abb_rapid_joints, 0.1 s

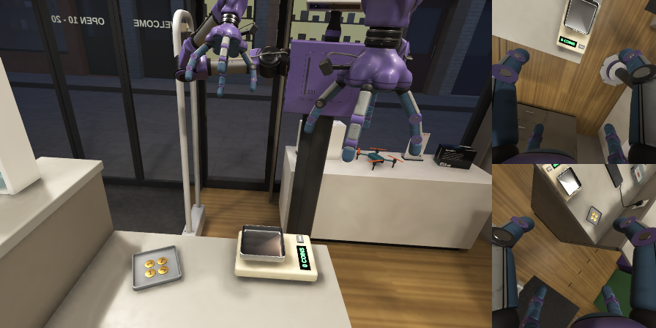R joints 40 78 134 -143 133 -107, 461 -382 394, 54 -2 -84, 16 -98 13, 182, tips 0 -101 179, 100 0 179, 0 100 179, -100 0 179. L joints 96 -21 18 121 149 -151, 737 -10 346, 0 0 -100, -36 -93 0, 195, tips 0 110 179, 110 0 179, 0 -110 179, -110 0 179. Camera 1320 -184 544, -89 -11 -45, -14 99 4
T_ROB_R: MoveAbsJ [40.4,77.8,133.7,-142.9,132.7,-106.7], vmax, fine, tool0;
T_ROB_R: g_MoveTo 181.9;
T_ROB_R: Set_thumb [0.0,-101.2,179.2];
T_ROB_R: Set_index [100.2,0.0,179.3];
T_ROB_R: Set_middle [0.0,100.2,179.3];
T_ROB_R: Set_ring [-100.3,0.0,179.3];
T_ROB_L: MoveAbsJ [96.0,-20.6,17.6,121.2,149.1,-150.9], vmax, fine, tool0;
T_ROB_L: g_MoveTo 195.4;
T_ROB_L: Set_thumb [0.0,109.8,178.8];
T_ROB_L: Set_index [109.9,0.0,178.8];
T_ROB_L: Set_middle [0.0,-109.9,178.8];
T_ROB_L: Set_ring [-109.9,0.0,178.8];

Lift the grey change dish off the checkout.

T_ROB_R: MoveAbsJ [37.9,70.3,130.9,-144.1,122.5,-101.2], vmax, fine, tool0;
T_ROB_R: g_MoveTo 175.0;
T_ROB_R: Set_thumb [0.0,-97.2,181.2];
T_ROB_R: Set_index [92.2,0.0,181.3];
T_ROB_R: Set_middle [0.0,92.2,181.3];
T_ROB_R: Set_ring [-92.3,0.0,181.3];
T_ROB_L: MoveAbsJ [95.7,-20.6,18.1,120.6,149.8,-151.5], vmax, fine, tool0;
